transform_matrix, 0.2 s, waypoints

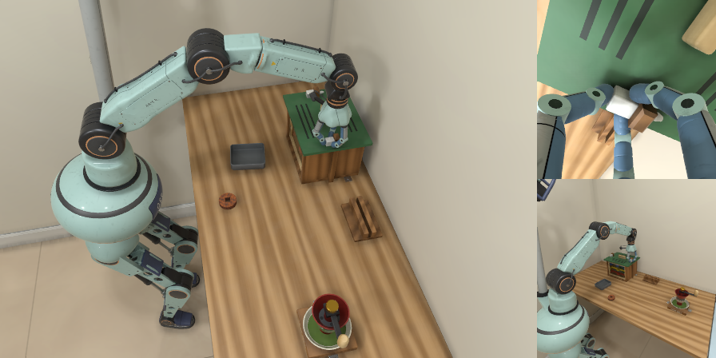R 611 82 196, 0 0 -100, 98 20 0, 20, tips 0 -22 148, 16 3 145, -16 4 146. Base. Camera 436 -863 1164, -1 63 -77, 100 1 -1
matrix: -0.200 0.980 -0.003 0.611 0.980 0.200 -0.003 0.082 -0.002 -0.003 -1.000 0.196; gripper: 0.020; thumb: 0.000 -0.022 0.148; index: 0.016 0.003 0.145; middle: -0.016 0.004 0.146
base: 0.000 0.000 0.000

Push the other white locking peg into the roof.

matrix: -0.201 0.980 0.010 0.624 0.980 0.201 -0.001 0.084 -0.003 0.009 -1.000 0.195; gripper: 0.006; thumb: 0.000 -0.009 0.141; index: 0.005 0.004 0.142; middle: -0.005 0.004 0.142
